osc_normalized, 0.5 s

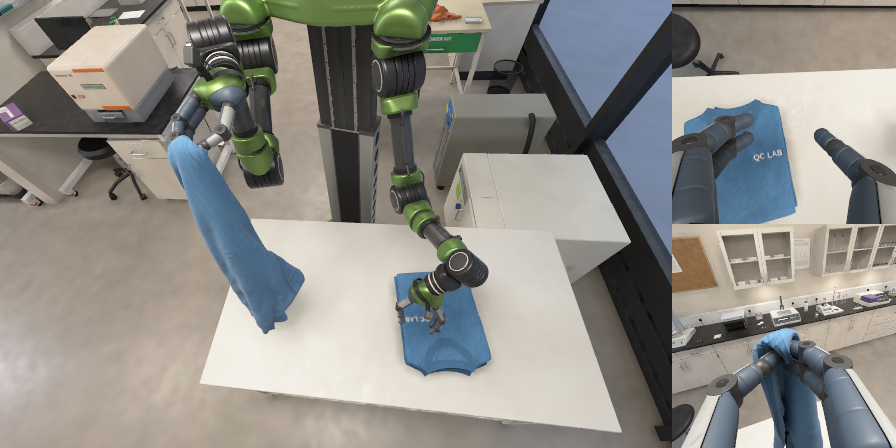R 619 1 1647, 97 0 -26, 0 -100 0, 0, tips 0 -10 145, 12 6 147, -12 6 147. L 597 440 1083, 42 0 -91, 8 -100 4, 66, tips 0 42 145, 12 -41 146, -12 -41 146. Base. Camera 881 370 1960, -50 -25 -83, -34 94 -8

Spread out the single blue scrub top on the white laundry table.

[0.003, -0.003, 0.468, 0.006, -0.152, -0.001, 1.00, 0.000, 0.000, 0.000, 0.000, 0.000, 0.000, 0.000, 0.000, 0.000, 0.000, 0.000, 0.000, 0.000, 0.000, 0.000, -0.05, 0.000, 0.000, 0.000, 0.000, 0.000, 0.000, 0.000, 0.000, 0.000, 0.000, 0.000, 0.000]
